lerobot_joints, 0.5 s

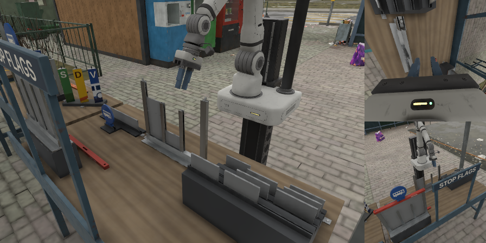R joints 6 0 129 0 27 84, 495 -49 1112, 39 -4 -92, 92 0 39, 28. Torso joints 553. Base. Camera 1111 521 1415, -64 -60 -48, -67 74 -3
{"j1.pos": 6.4, "j2.pos": 0.3, "j3.pos": 129.1, "j4.pos": -0.1, "j5.pos": 27.4, "j6.pos": 84.4, "grip.pos": 25, "t1.pos": 553.3, "forward.pos": 0.0, "left.pos": 0.0, "turn_left.pos": 0.0}

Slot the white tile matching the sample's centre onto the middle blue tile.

{"j1.pos": -9.0, "j2.pos": 7.5, "j3.pos": 127.6, "j4.pos": 0.1, "j5.pos": 21.0, "j6.pos": 99.4, "grip.pos": 25, "t1.pos": 553.3, "forward.pos": 0.0, "left.pos": 0.1, "turn_left.pos": 0.0}
